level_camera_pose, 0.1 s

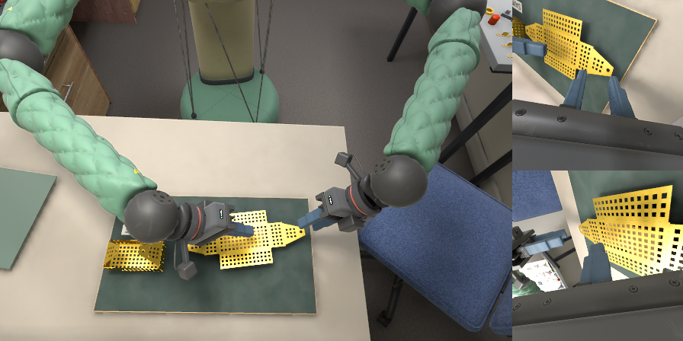R -3 646 211, 76 64 9, -64 77 -8, 0. L 132 643 228, -57 82 -7, 81 57 10, 32. Camera 723, 2 88 48, 100 -3 0
R499661303576564509436577492000 L533661307443582493581557510032

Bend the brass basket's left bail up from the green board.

R499662303 L533662307
